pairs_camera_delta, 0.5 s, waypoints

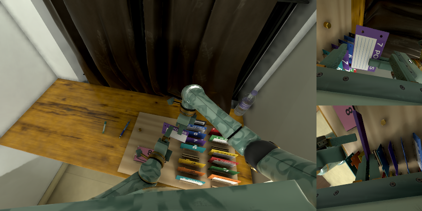R 105 123 668, -13 79 59, 39 -51 77, 4. L 49 146 659, 41 -51 76, 12 -79 -60, 96. Base. Camera 1540, 0 -60 -80

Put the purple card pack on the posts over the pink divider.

R: position x=+0 y=+0 z=+0 grip=-4 | L: position x=+13 y=-15 z=+25 rotation rx=+0.1 ry=-0.4 rz=-0.1
